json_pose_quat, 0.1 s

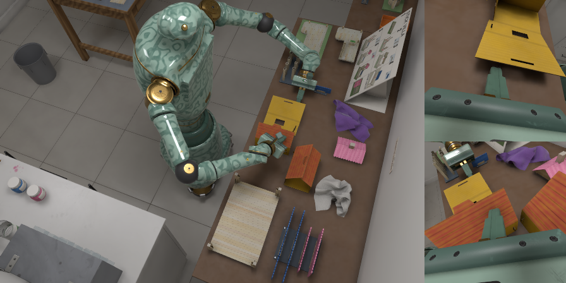R 558 -107 112, 29 79 -54, 94 -35 -1, 0. L 559 158 23, 0 -79 -62, -100 0 0, 0. Base. Camera 678 -882 1510, -25 41 -88, 92 38 -9
{"right": {"position": [0.558, -0.107, 0.112], "rotation": [0.277, -0.721, -0.499, -0.393], "gripper": 0.000}, "left": {"position": [0.559, 0.158, 0.023], "rotation": [0.311, 0.637, -0.634, 0.309], "gripper": 0.000}, "base": [0.000, 0.000, 0.000]}

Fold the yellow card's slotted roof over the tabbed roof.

{"left": {"position": [0.559, 0.126, 0.024], "rotation": [0.313, 0.634, -0.633, 0.314]}}
